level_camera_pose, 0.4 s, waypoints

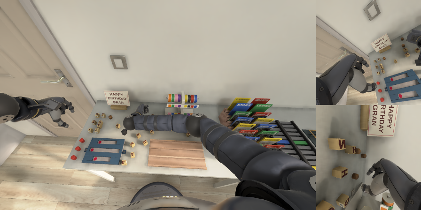R -61 634 451, 66 67 34, -46 0 89, 19, tips 16 22 124, 15 68 125, 6 44 73, -10 40 66, -21 40 59. L -368 401 269, 0 100 0, 13 0 -99, 38, tips 15 -10 124, 15 -83 125, 6 -43 74, -10 -41 66, -22 -40 59. Base. Camera 1507, 0 77 64, 100 0 0
R485658363566567534454500589019t500500500i500500500m500500500r500500500l500500500 L408600317500600500513500401038t500500500i500500500m500500500r500500500l500500500 B500500500

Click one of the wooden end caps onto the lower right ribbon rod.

R489665368566567534454500589020t500501500i500503500m500500501r500500501l500499501 Lr500500499
